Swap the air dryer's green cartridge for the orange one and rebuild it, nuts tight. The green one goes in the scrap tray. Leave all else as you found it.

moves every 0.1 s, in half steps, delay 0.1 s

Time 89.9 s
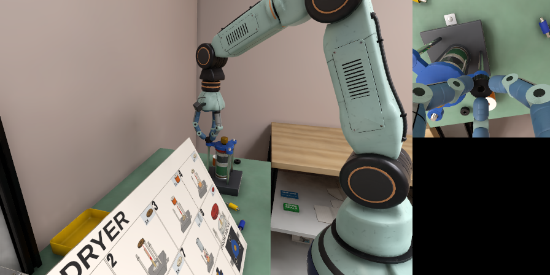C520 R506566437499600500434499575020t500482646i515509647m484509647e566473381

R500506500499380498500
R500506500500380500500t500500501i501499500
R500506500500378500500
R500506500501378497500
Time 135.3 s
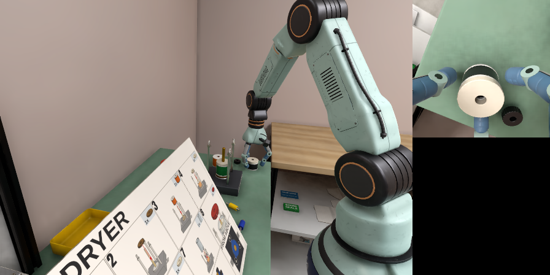C520 R551604466500600500403500524059t500462646i533519646m468519646e567481406

R500466500
R500442500
R499426498500506500500
R491418494500528500500
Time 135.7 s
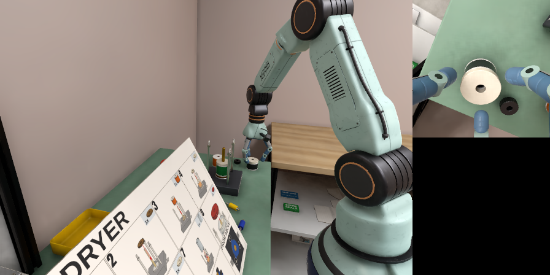C520 R551594466499600500403499524060t500462646i533519646m468519647e570477399

R483416485499552498500
R472414475497576499500
R467416469500592500500
R463418464500598500500
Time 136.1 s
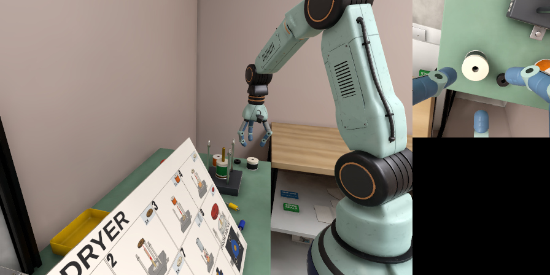C520 R548578463500600500418500557060t500462646i533519646m467519647e572474391

R461428461498596501500
R450450451498600501500
R440474441499600498500
R433488434499600498500
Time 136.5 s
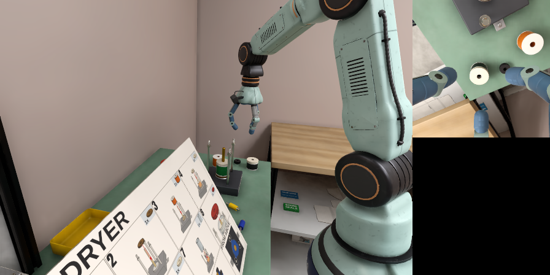C520 R538563454499600500477500597060t500462646i533519646m467519647e574470381

R433494434498596501500
R437498438499590503500
R446504447501576502500
R462524462500554500500
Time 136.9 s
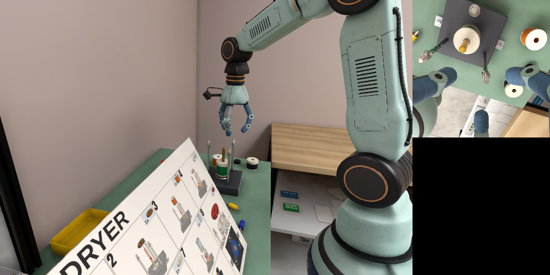C520 R523561438500600500553500585060t500462646i533519646m467519647e575469375

R479548478498532501500
R492568491
R498580497
R499578498
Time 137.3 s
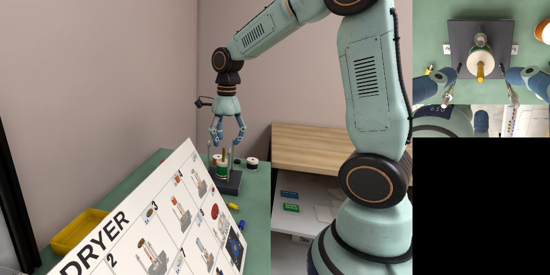C520 R519573434500600500569500572060t500462646i533519646m467519647e571471379

R502572499
R502554499
R500534500t500506500i496498500m505497500
R500514500t500512500i490495500m510494500
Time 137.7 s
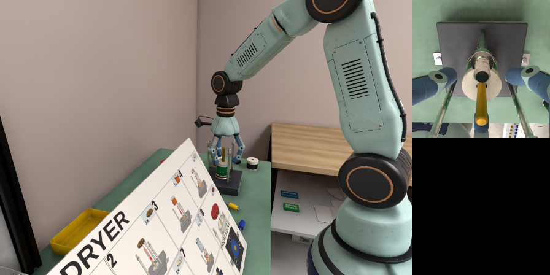C520 R519586434500600499569500572060t500462646i533519646m467519647e567473382

hold
Rt500503499i496498499m505497499
Rt500504498i493496498m508496497
R500500500500502500500t500507497i490494496m511494495
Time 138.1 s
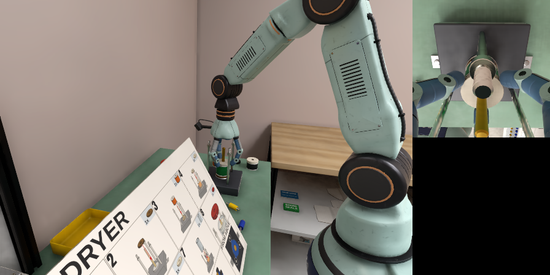C520 R518587434500600499569500572044t500471647i527516647m474515647e566473383

hold
Rm509495497
hold
hold
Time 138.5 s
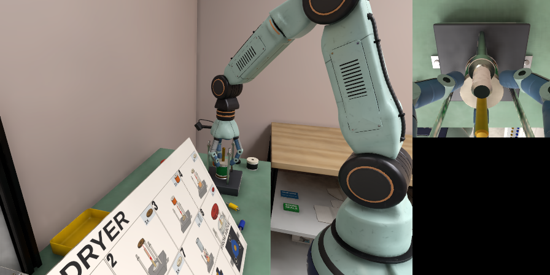C520 R518587434500600499570500572042t500471646i526515646m475514646e566473383

R500486500
R500468500
R500444500
R498428501
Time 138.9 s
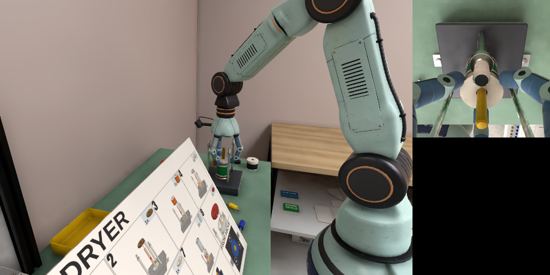C520 R519583434500600499570501572043t500471646i526515646m475514646e569472380

R498420501
R500424504
R499440517500502500500
R496458535500504500500
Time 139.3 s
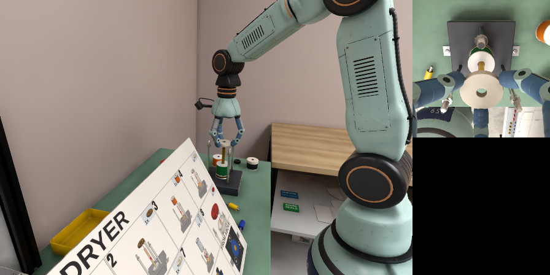C520 R519566434499600500570500572043t500471646i526515646m475514646e573470376

R494480563499506498500
R495496586499510498500
R494502600500512500500
R494504603500512500500
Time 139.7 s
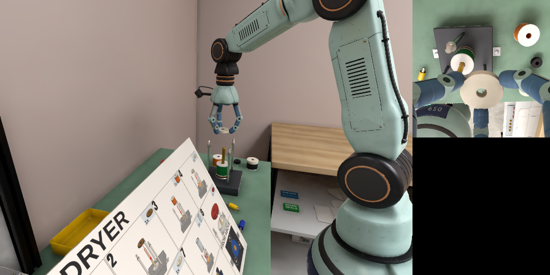C520 R518562449500600499574501567043t500471646i526515646m475514646e567474386

R495518590502512499500
R497536570503510501500
R499556548503508501500
R499570529503508501500
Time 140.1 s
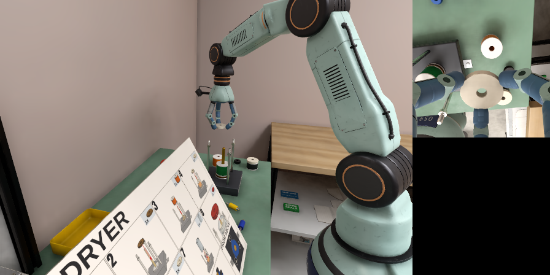C520 R517566466500600499579501562043t500471646i526515646m475514646e562479397

R499562513
R499544503
R500520500500500500500
hold
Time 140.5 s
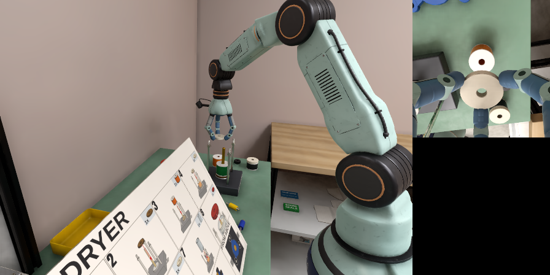C520 R517579470500600500581500559043t500471646i526515646m475514646e559483402

R500500500
hold
R500502500
R500514500
R500532500
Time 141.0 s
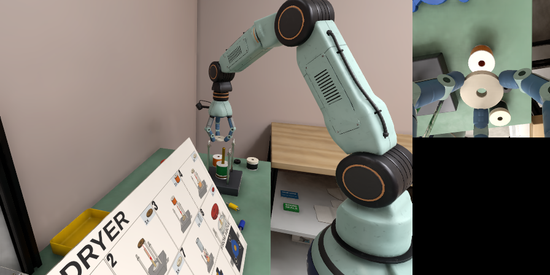C520 R517580470500600500581500559043t500471646i526515646m475514646e559483403

R500554500
R502570499
R502566499
R499548498
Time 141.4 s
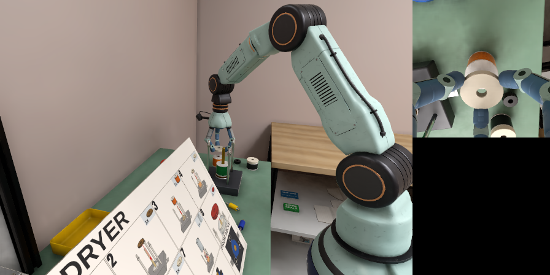C520 R517594470500600499581500559043t500471646i526515646m475514646e556487407

R499532498
R502520499
hold
hold
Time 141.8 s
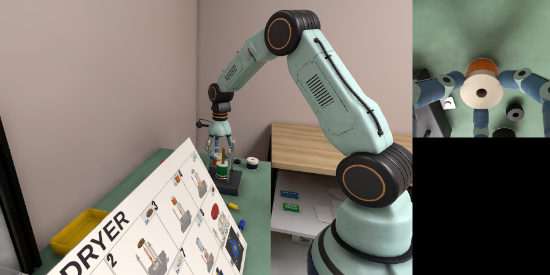C520 R517598470500600500581500559042t500471646i526515646m475514646e555488408

R500504500t500505499i493496498m507496498
Rt500502499i498499499m502499499
Rt500499500i501501500m499501500
Rt500497500i503502500m497502500
Rt500495500i504502500m496502500
Rt500492500i506504500m494504500
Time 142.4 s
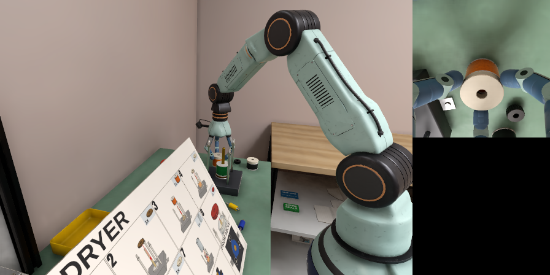C520 R517599470500600500581500559048t500469646i528516646m473515646e555489408

Rt500494500i504502500
Ri502502501
Rt500499501
hold
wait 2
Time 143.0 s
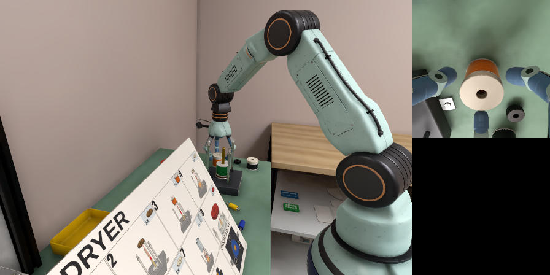C520 R517599470500600500581500559060t500462647i533519647m467519646e555489409

R500482500
R500462500
R501440502
R500422500
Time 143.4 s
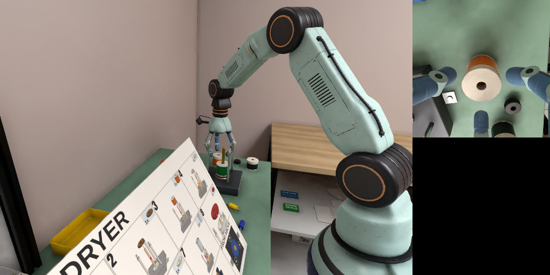C520 R517591470500600500581500559060t500462647i533519647m467519646e557486406

R500412500
R499412498
R499412487500496500500
R501416471500492500500
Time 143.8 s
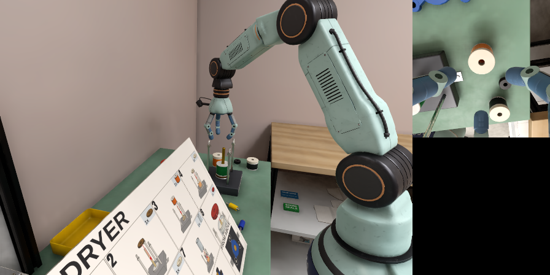C520 R517574470500600500581500559060t500462647i533519647m467519646e560482402

R504436446500490500500
R504460424499490498500
R505478402499488498500
R507490390498486501500
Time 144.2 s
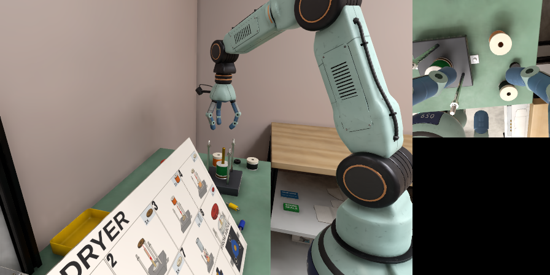C520 R517562456500600500576500565060t500462647i533519647m467519646e565475390

R508498396498488501500
R506506416497490499500
R502530447
R500558474499498498500
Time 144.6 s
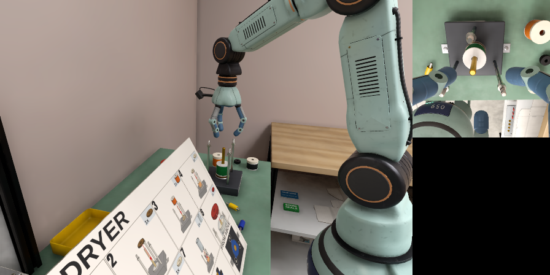C520 R519564435500600500570500571060t500462647i533519647m467519646e574470376

R499576491
R499584498
R500584500
R502576499
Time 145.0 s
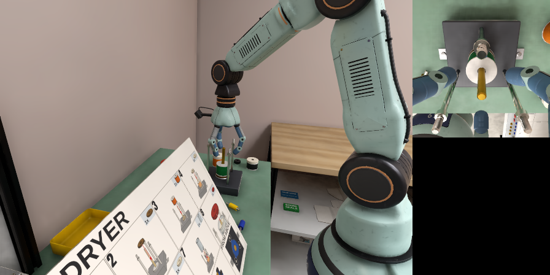C520 R519582434501600500570500572060t500462647i533519647m467519646e568472381

R502556499
R500536500t500507500i495497500m505497501
R500516500t500512500i490494500m510494501
Rt500506500i496497500m504498500
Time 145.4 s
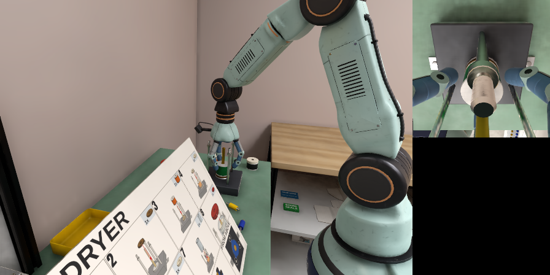C520 R519590434500600500570500572054t500466647i530518647m469518647e565474384

Rt500505498i494496498m506497498
Rt500507497i490494496m509495496
R500500500t500509497i488493496m511494496
hold
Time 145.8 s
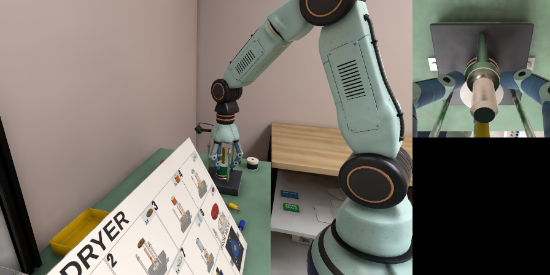C520 R519590434500600500570500572042t500471646i525515646m475514646e565474384

Rm509495497
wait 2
R500482500
R500462500
R500438500
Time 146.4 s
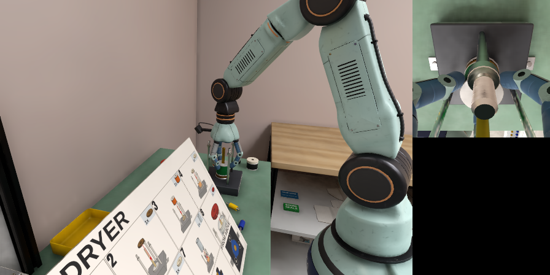C520 R519588434500600500570500572041t500472646i525515646m476514646e567473382

R500420500
R500412500
R498412501
R497416499498498501500
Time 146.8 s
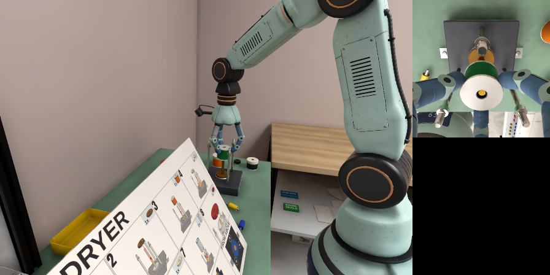C520 R519573434500600500570500572041t500472646i525515646m476514646e572470377

R492426495498496501500
R477452482500488500500i490492496
R454478465499478498500
R428492446499466498500
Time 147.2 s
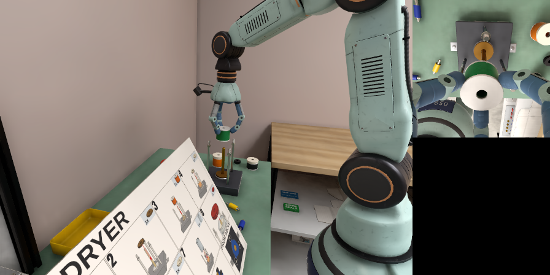C520 R515557431499600500565501576041t500472646i525515646m476514646e575469373

R412500430500456500500
R404504421500452500500
R402506419498452501500
R401510421498450501500
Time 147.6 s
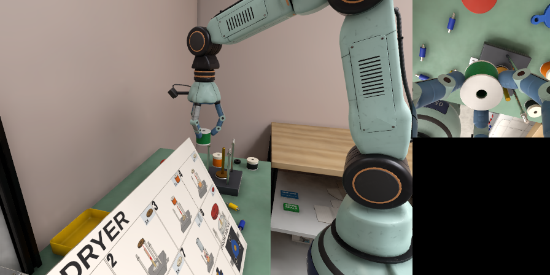C520 R496557415501600500537499593041t500471646i526514646m476514646e568471375

R402514419498450501500
R402520419499450503500
R402526422499450503500
R405536423498450501500
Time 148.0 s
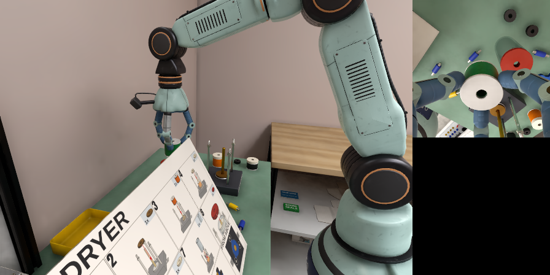C520 R475560398501600501500499600041t500471646i526514646m476514646e554477375

R407546426498450501500
R411554429497450502500
R413558429497450502500
R413560429499450503500
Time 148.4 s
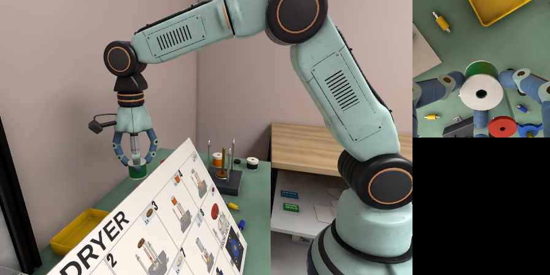C520 R457568384501600500468500595041t500471646i526514646m476514646e540485373

R413562429499452503500
R423556437498456501500
R436550450498464501500
R459542469499476503500
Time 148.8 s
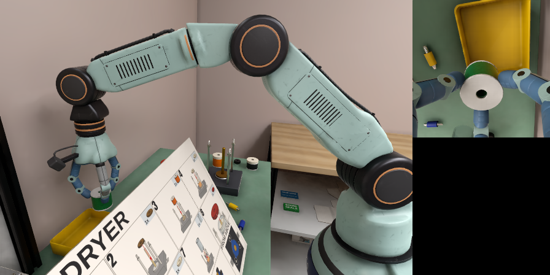C520 R438582367501600500434501575041t500471646i526514646m476514646e521504367

R479534485499488503500
R492520495
hold
hold
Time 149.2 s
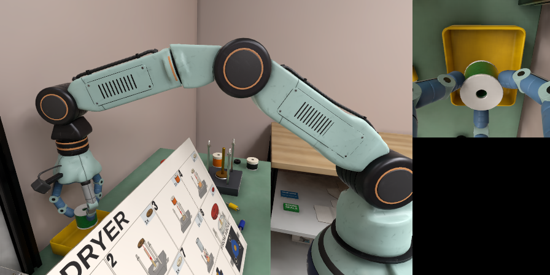C520 R434588364500600500428500570041t500471646i526514646m476514646e518508366

hold
hold
R497510499
R497522499
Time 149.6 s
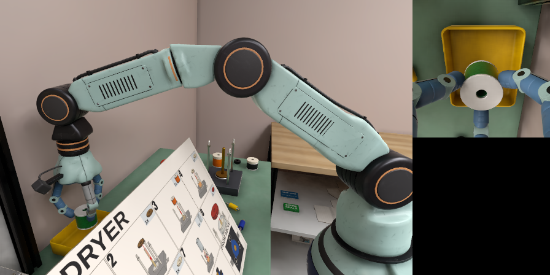C520 R433589364500600500428500570041t500471646i526514646m476514646e518508366

R497538499
R498546501
R500540500i489493496m508494497
R500530500
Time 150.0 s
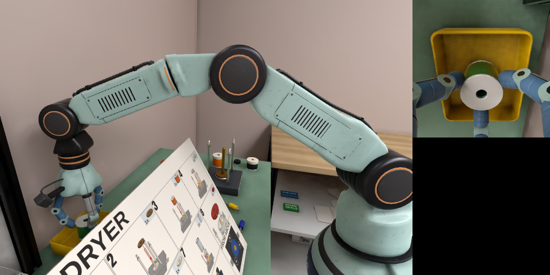C520 R433597364500600500428500570041t500471646i526514646m476514646e516511366

R500520500
R500514500
R500508500
hold
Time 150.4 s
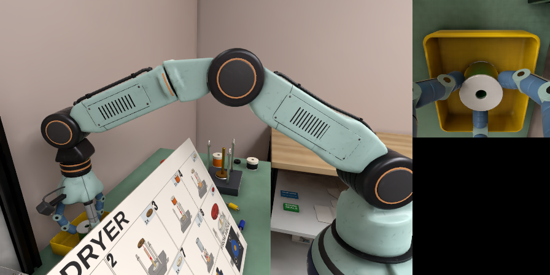C520 R433600364500600500428500570041t500471646i525514646m475513646e516512366

hold
Rt500504499i495497498m504498499
Rt500501500i500500501m501500500
Rt500498500i502501500m498501500
Rt500496500i503502500m496502500
Rt500496500i503502500m496502500
Rt500497500i503502500
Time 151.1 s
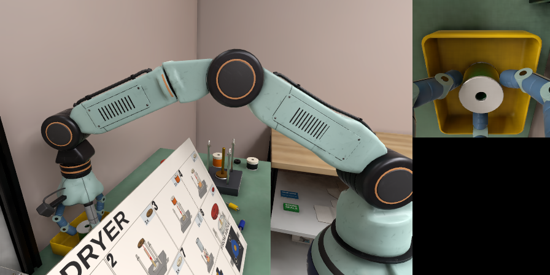C520 R433601364500600500428500570048t500468646i528516646m473515646e516512366

Rt500498500m498502500
Rm499502501
Rt500499500m499502501
Ri501500500
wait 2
R500486500
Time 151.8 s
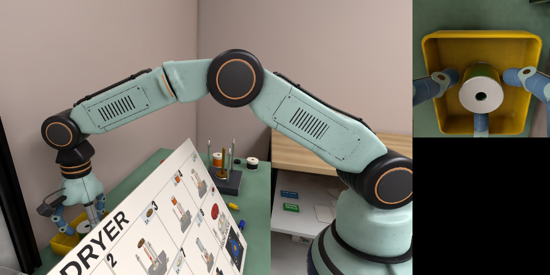C520 R433601364500600500428500570054t500465647i531517647m470518647e516512366

R501468502t500497500i502502500m498501500
R507450507500502500500
R513444518500508500500m498501500
R531450538500518500500
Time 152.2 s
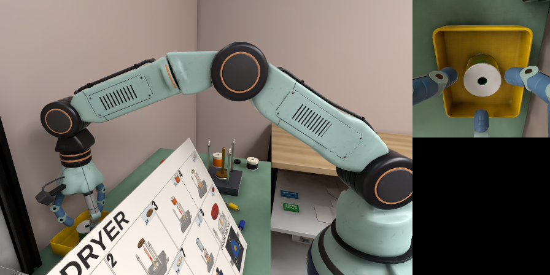C520 R434591366500600500430500571059t500462647i532519647m468519647e519507367

R547460560500528500500
R559460576500536500500
R566460584501540497500
R568458587501540497500
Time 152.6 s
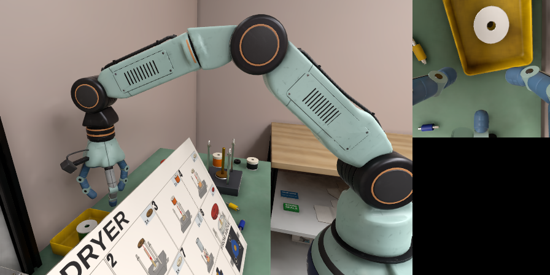C520 R445584379499600500447500585060t500462647i533519647m468519647e527498372

R570458589500542500500
R571458590500542500500
R571460590501542497500
R572464592501542497500
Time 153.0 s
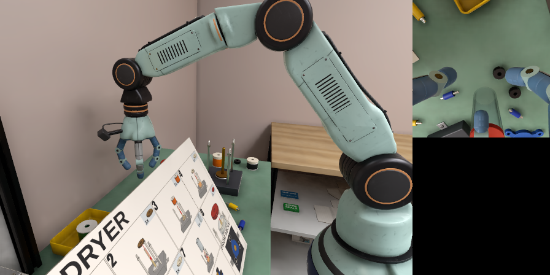C520 R462574401499600499480501598060t500462647i533519647m468519647e542485379

R572466592501542497500
R571468590502540499500
R572468592502542499500
R573470591501542497500
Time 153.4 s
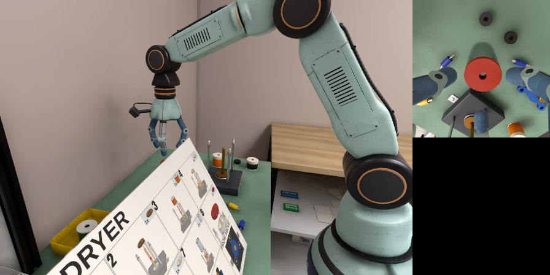C520 R476567419499600499507501600060t500462647i533519647m468519647e550481382

R572476592501540497500
R574482595502542499500
R575490594502542499500
R575496594502542499500
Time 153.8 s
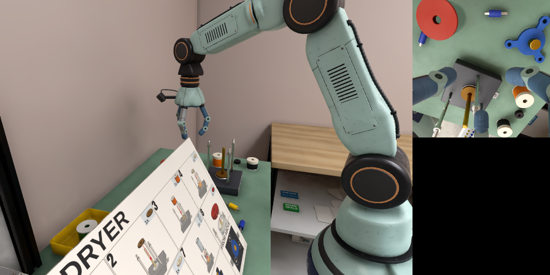C520 R494562441499600499542501591060t500462647i533519647m468519647e558477387

R574500595502542499500
R569502591501540497500
R564508583501538497500
R555530569502536499500
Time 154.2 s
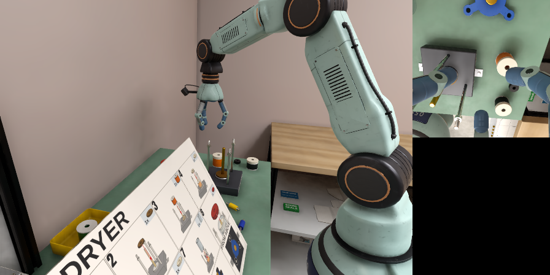C520 R508562459500600499564501576060t500462647i533519647m468519647e560478393

R545554557502534499500
R528572537502524499500
R515584521502516499500
R507586507500508500500
